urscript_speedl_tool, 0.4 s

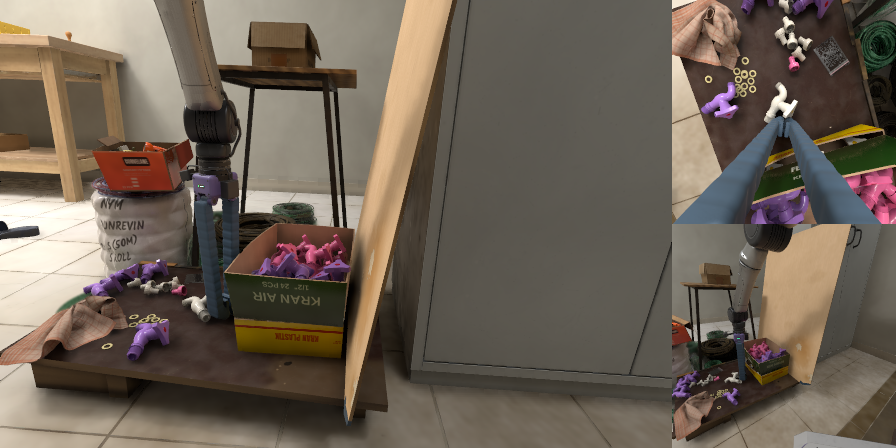R -241 435 755, 1 100 1, 50 -1 87, 0. Camera 560, 1 29 96, 100 -4 0

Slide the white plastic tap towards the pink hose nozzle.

speedl(in_tool([-0.007, -0.064, -0.065, -0.01, 0.08, 1.01]), a=5)
rq_move(235)
